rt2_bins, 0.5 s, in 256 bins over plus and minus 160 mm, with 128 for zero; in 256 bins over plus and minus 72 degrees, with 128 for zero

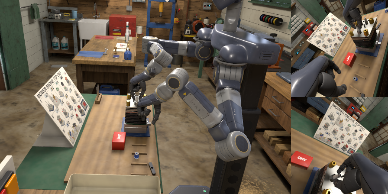R 444 26 214, 0 0 -100, 97 -26 0, 7, tips 14 31 124, 15 62 126, 7 44 68, -9 40 62, -21 40 55. L 394 267 223, 0 0 -100, -82 57 0, 19, tips 14 -24 124, 15 -72 125, 6 -44 74, -10 -40 66, -21 -39 60. Base. Camera 456 1158 722, -4 -91 -41, -100 2 6

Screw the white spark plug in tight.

0 128 127 127 128 128 227 236 129 128 128 128 128 128 127 129 130 128 128 130 128 128 130 128 127 128 128 128 128 205 128 128 128 128 128 128 128 128 128 128 128 128 128 128 128 128 128 128
